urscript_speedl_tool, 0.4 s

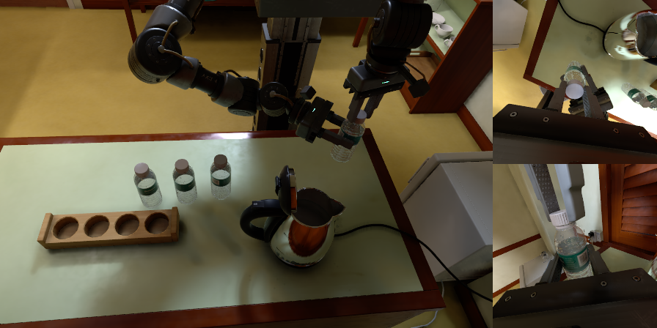R 282 558 513, 88 9 -47, -47 0 -88, 45. L 278 484 513, 1 100 0, -93 1 -36, 31. Camera 1568, 4 80 60, 100 -5 0

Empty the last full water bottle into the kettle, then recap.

speedl(in_tool([0.001, -0.001, 0.000, 0.00, 0.00, 0.00]), a=5) # right
rq_move(163) # right
speedl(in_tool([0.000, 0.000, 0.000, 0.00, 0.00, 0.03]), a=5) # left
rq_move(255) # left
